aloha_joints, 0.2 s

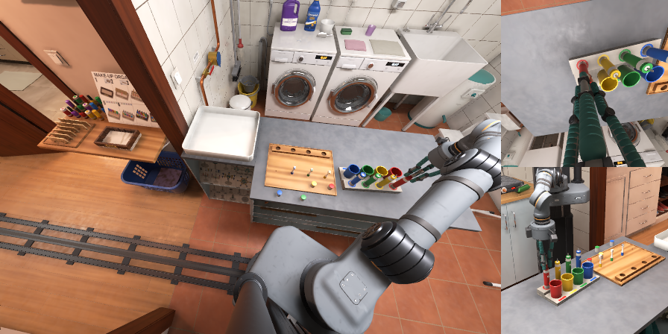R joints 20 -3 68 37 -26 88 77, 705 -204 152, 2 0 -100, -87 49 -2, 24. Torso joints 823. Base. Camera -5 207 840, 41 29 -87, 57 -82 0
[0.343, -0.046, 1.190, 0.644, -0.446, 1.533, 1.337, 0.19, 0.823, 0.000, 0.000, 0.000]

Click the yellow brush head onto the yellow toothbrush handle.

[0.337, -0.041, 1.164, 0.605, -0.480, 1.615, 1.305, 0.19, 0.823, 0.000, 0.000, 0.000]
